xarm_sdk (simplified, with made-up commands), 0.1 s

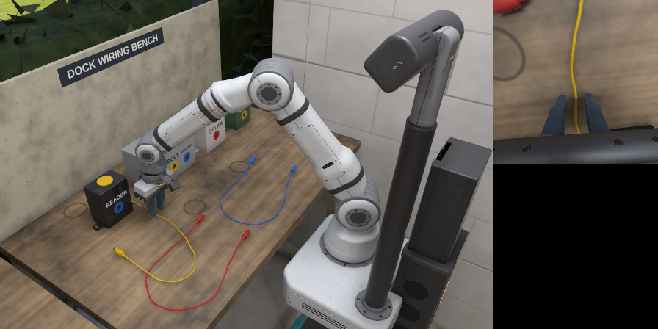R 567 254 908, 9 1 -100, 0 100 1, 24. Camera -219 873 1761, 48 -65 -58, -81 -59 -1
arm.set_servo_cartesian([567.4, 253.9, 908.0, 179.5, 5.1, -179.9])
arm.set_gripper_position(185)

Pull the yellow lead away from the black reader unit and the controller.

arm.set_servo_cartesian([568.0, 254.0, 894.4, 179.7, 4.5, -179.6])
